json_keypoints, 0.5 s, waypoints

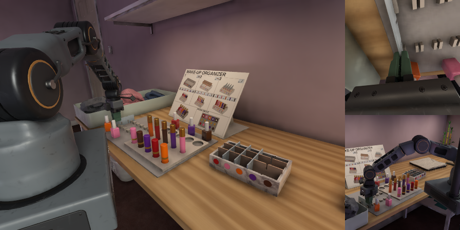R 236 564 51, 0 0 -100, 34 -94 0, 2. Base. Camera 196 -352 358, 34 88 -33, 93 -38 -5
{"arm": {"points": [235.7, 564.6, 170.8, 231.9, 574.7, 50.8, 239.2, 554.2, 50.8]}, "base": [0.0, 0.0, 0.000]}

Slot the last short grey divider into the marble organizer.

{"arm": {"points": [240.3, 555.4, 248.2, 236.8, 564.8, 128.2, 243.5, 545.9, 128.2]}}
